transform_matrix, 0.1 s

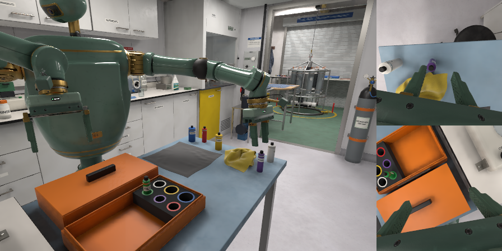R 428 -128 199, 33 0 -94, 0 -100 0, 110. L 609 447 125, 19 -1 -98, -1 -100 0, 48. Base. Camera 1013 -168 391, -77 57 -29, 59 80 0
right matrix: 0.942 0.004 0.335 0.428 0.005 -1.000 -0.003 -0.128 0.335 0.005 -0.942 0.199; gripper: 0.110
left matrix: 0.982 -0.014 0.190 0.609 -0.013 -1.000 -0.005 0.447 0.190 0.003 -0.982 0.125; gripper: 0.048
base: 0.000 0.000 0.000

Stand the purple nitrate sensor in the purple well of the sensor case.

right matrix: 0.942 0.003 0.335 0.428 0.005 -1.000 -0.004 -0.128 0.335 0.005 -0.942 0.199
left matrix: 0.979 -0.015 0.205 0.612 -0.014 -1.000 -0.002 0.466 0.205 -0.001 -0.979 0.125
